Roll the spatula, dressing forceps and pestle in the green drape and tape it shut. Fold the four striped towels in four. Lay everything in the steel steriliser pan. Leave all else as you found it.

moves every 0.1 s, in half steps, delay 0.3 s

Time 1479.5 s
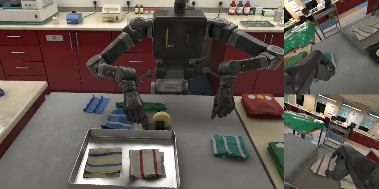C530 R505643440534590471499470405028t515517624i515576625m506544574r490540566l479539559e445625541 L582654466474597501502500600000t513461623i519451625m506457569r490459561l478460555e664610531

R475476548486498496500t500498500i500502500 L521508475i500498500
R475486548485498498500 L520508477i500498500
R474494550486498496500t500498500i500502500 L520510477i500498500
R475500552486498496500 L517512478i500498500
R473502556484496495500t500498500i500502500 L517512478i500498500
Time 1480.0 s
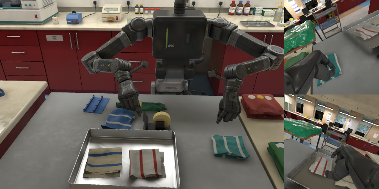C530 R499635450536585461498459409031t515515624i515579625m506544574r490540566l479539559e436624551 L587656460474597501502500600000t513461623i519451625m506457569r490459561l478460555e664610532

R472504557484496495500 L516514479i500498500
R473506558484496495500t500498500i500502500 L515514481i500498500
R479508557484498495500 L513516482i500498500
R480510555484496495500 L513518482i500498500
R483514553485496494500 L513522482i500498500
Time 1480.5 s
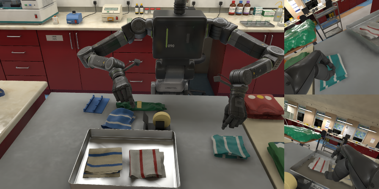C530 R492635463540577450498447415035t515512624i515581625m506544574r490540566l479539559e425622572 L591660454474597501502500600000t513461623i519451625m506457569r490459561l478460555e663611532

R487518550485494494500 L513524482i500498500
R491528548486492492500 L512528484i500498500
R490534545488492493500 L512528486i500498500
R491536539490494494500 L510526487i500498500
R494532531491496495500 L508520491i500498500e495502497
